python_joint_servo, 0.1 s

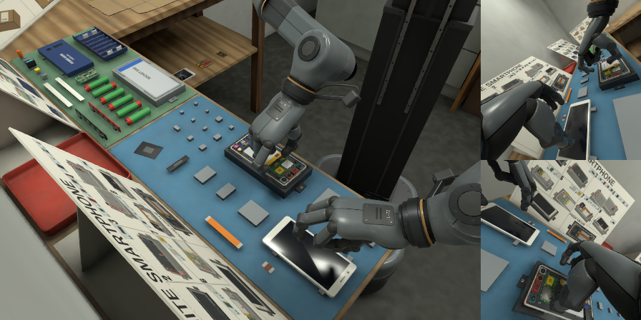R joints 7 38 -52 113 -9 -81 85, 468 -154 49, 0 1 -100, 91 -41 0, 23, tips 17 20 107, 27 76 109, 6 44 73, -13 40 65. L joints 85 31 -123 61 -146 -32 -119, 596 -2 74, 10 -33 -94, -25 91 -34, 60, tips 17 -8 124, 27 -84 125, 6 -85 124, -13 -41 67. Torso joints 753. Camera 934 34 604, -58 -33 -74, -49 87 -1
right.servo_j([0.126, 0.660, -0.910, 1.979, -0.153, -1.416, 1.490])
right.gripper.move(0.023)
right.move_thumb(0.017, 0.020, 0.107)
right.move_index(0.027, 0.076, 0.109)
right.move_middle(0.006, 0.044, 0.073)
right.move_ring(-0.013, 0.040, 0.065)
left.servo_j([1.490, 0.533, -2.139, 1.065, -2.549, -0.558, -2.078])
left.gripper.move(0.060)
left.move_thumb(0.017, -0.008, 0.124)
left.move_index(0.027, -0.084, 0.125)
left.move_middle(0.006, -0.085, 0.124)
left.move_ring(-0.013, -0.041, 0.067)
torso.move(0.753)

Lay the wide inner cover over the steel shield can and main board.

right.servo_j([0.111, 0.768, -0.851, 2.032, -0.070, -1.354, 1.430])
right.gripper.move(0.026)
right.move_thumb(0.017, 0.017, 0.108)
right.move_index(0.026, 0.075, 0.109)
right.move_middle(0.006, 0.044, 0.075)
right.move_ring(-0.013, 0.040, 0.066)
left.servo_j([1.490, 0.531, -2.139, 1.063, -2.549, -0.557, -2.077])
left.move_index(0.027, -0.085, 0.125)
left.move_middle(0.006, -0.086, 0.124)
